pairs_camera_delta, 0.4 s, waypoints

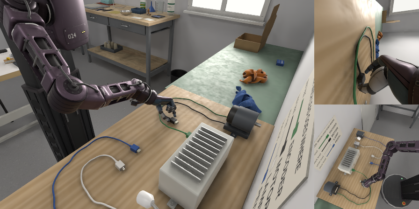R 60 54 799, 49 87 3, 70 -41 59, 18, tips 13 17 104, 13 60 105, 5 36 62, -9 34 55, -18 33 50. Camera 537, 3 -80 -59

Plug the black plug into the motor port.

position x=+4 y=+9 z=+2 rotation rx=+0.0 ry=-0.1 rz=+0.0 grip=-10 thumb thumb_x=+0 thumb_y=+6 thumb_z=+0 index index_x=+0 index_y=-8 index_z=+0 middle middle_x=+0 middle_y=+0 middle_z=+0 ring ring_x=+0 ring_y=+0 ring_z=-1 little little_x=-1 little_y=+0 little_z=+0
